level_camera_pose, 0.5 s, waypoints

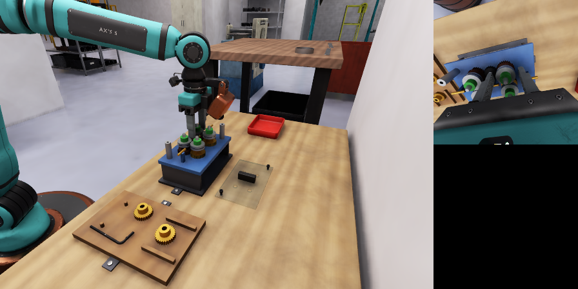R -59 299 618, 0 100 0, 42 0 91, 52. Camera 412, 0 49 87, 100 0 0
R485575404500600500542500591052

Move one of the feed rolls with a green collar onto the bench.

R485575404500600500542500591043
